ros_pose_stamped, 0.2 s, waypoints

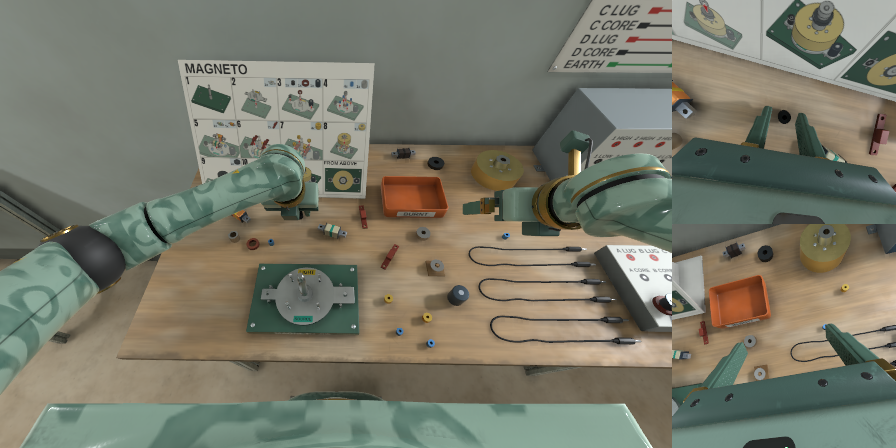R 445 -303 148, 57 -1 -82, -1 -100 0, 110. L 535 91 25, 34 -1 -94, -1 -100 1, 34. Base. Head 0 55. Camera 140 0 538, 57 0 -82, 0 -100 0
right_pose: {position: {x: 0.4454, y: -0.3027, z: 0.1477}, orientation: {x: 0.954, y: -0.004, z: 0.299, w: 0.002}}
right_gripper: {position: 0.1100}
left_pose: {position: {x: 0.5347, y: 0.0911, z: 0.0253}, orientation: {x: 0.985, y: -0.004, z: 0.174, w: 0.004}}
left_gripper: {position: 0.0345}
base: {forward: 0.0000, left: 0.0000, turn_left: 0.000}
head: {pan: 0.000, tilt: 0.962}

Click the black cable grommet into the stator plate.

right_pose: {position: {x: 0.4453, y: -0.3026, z: 0.1479}, orientation: {x: 0.954, y: -0.004, z: 0.299, w: 0.002}}
left_pose: {position: {x: 0.5348, y: 0.0905, z: 0.0206}, orientation: {x: 0.984, y: -0.003, z: 0.176, w: 0.005}}
